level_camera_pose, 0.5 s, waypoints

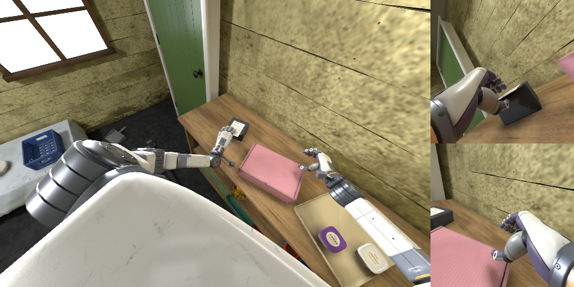R 423 604 337, -30 79 54, 46 -38 80, 59, tips 15 9 124, 21 83 125, 4 84 125, -12 84 122, -28 86 109. L 105 673 553, 43 46 77, -22 89 -41, 25, tips 15 -27 124, 21 -67 125, 4 -67 126, -13 -68 121, -28 -70 109. Base. Head 36 54. Camera 753, 0 81 58, 100 0 0
R606651334470579554546462580059t500500500i500500500m500500500r500500500l500500500 L526668388543546577478589459025t500500500i500500500m500500500r500500500l500500500 B500500500 E500500

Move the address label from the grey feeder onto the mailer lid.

L527668388543546577478589459014t500495500i500507500m500507500r500506500l500506500
